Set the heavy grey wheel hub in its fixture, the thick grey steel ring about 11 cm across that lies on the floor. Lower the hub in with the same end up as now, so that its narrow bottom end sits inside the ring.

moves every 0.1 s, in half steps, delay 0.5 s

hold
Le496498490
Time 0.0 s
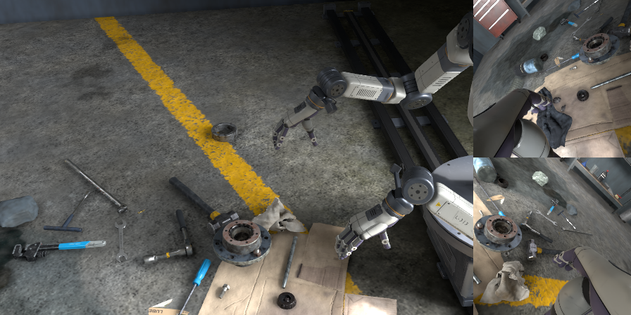C535 R532743605500600500400500495096t515488623i521606624m504606625r487607622l472604602e628720639 L565751499500600500600500505096t515512623i521394624m504394625r487393622l472396602e658738470

Le491496472
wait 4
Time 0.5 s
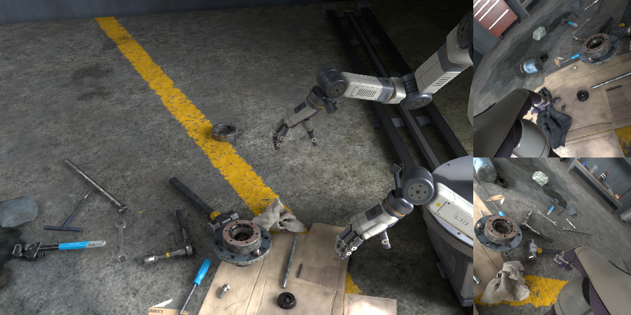C535 R532743605500600500400500495096t515488623i521606624m504606625r487607622l472604602e628720639 L565751499500600500600500505096t515512623i521394624m504394625r487393622l472396602e658738470

B500500491
B500500475
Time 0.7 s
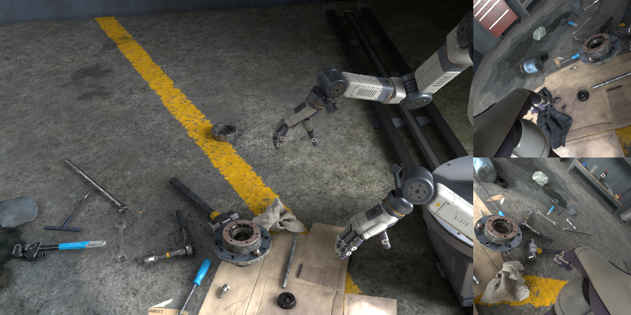C535 R532743605500600500400500495096t515488623i521606624m504606625r487607622l472604602e628720639 L565751499500600500600500505096t515512623i521394624m504394625r487393622l472396602e657737468

B500500456
B500500443
B500500436
B500500437
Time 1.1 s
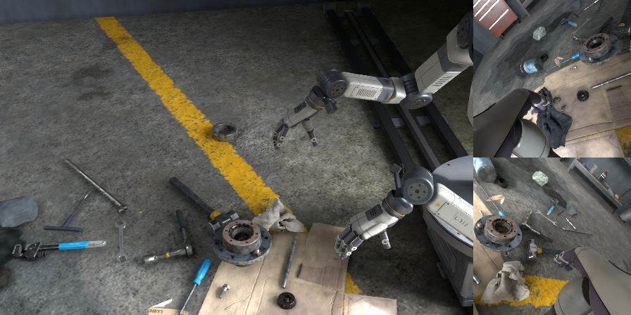C535 R532743605500600500400500495096t515488623i521606624m504606625r487607622l472604602e628720639 L565751499500600500600500505096t515512623i521394624m504394625r487393622l472396602e657737467

B500500446
B500500461
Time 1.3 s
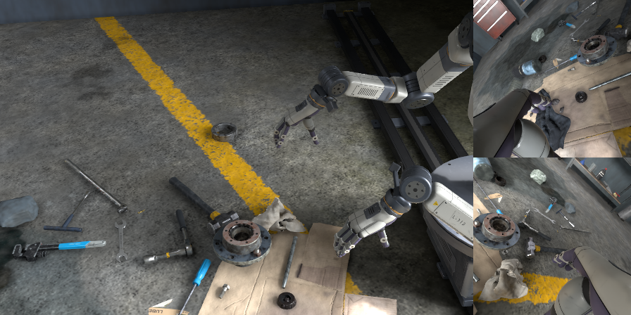C535 R534743609500600500400500498096t515488623i521606624m504606625r487607622l472604602e631720641 L564751503500600500600500502096t515512623i521394624m504394625r487393622l472396602e655737467

B500500479
hold
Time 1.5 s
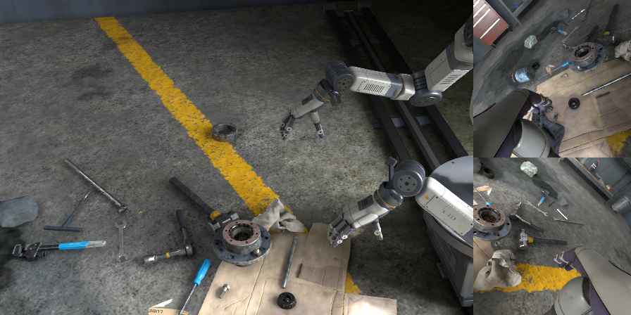C535 R541743620500600500400500506096t515488623i521606624m504606625r487607622l472604602e639720643 L562751511500600500600500494096t515512623i521394624m504394625r487393622l472396602e649737469

hold
R490500492492510500500t500502501i500498501m500498500r500498500l500498501 L485500498507490494500t500498501i500502501m500502500r500502500l500502501e482498496 B500500500
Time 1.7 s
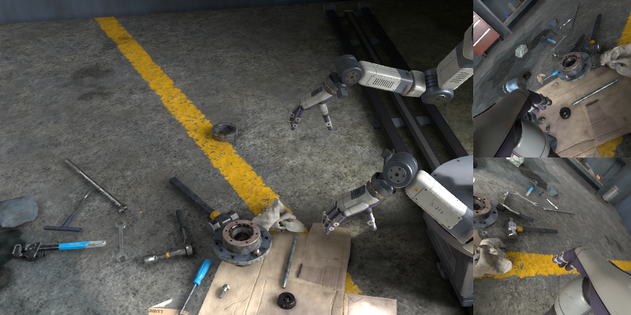C535 R549743632500600500401500516096t515488623i521606624m504606625r487607622l472604602e650720646 L560751522500600500599500484096t515512623i521394624m504394625r487393622l472396602e643737471

R477502485481522499500t500512501i500488501m500488500r500488500l500491505 L470500496516480490500t500489501i500512501m500512500r500512500l500509505e463496493
R465504478470532498500t500511501l500492504 L453500494523470484500r500512500l500508504e447494489
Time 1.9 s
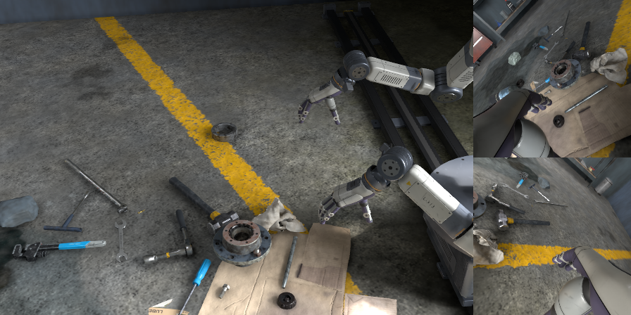C535 R555743639500600500402500522096t515488623i521606624m504606625r487607622l472604602e657720647 L559751529500600500598500478096t515512623i521394624m504394625r487393622l472396602e639737473

R460504475465538499500t500513500i500488500m500488500r500489500l500493503 L446500492528466480500t500487500i500512500m500512500r500512500l500507503e441492487
R459504472463540500500t500511500i500489500m500488500r500488500l501489503 L439498489530462480500t500488500i500511500m500512500r500512500l501511503e445490494
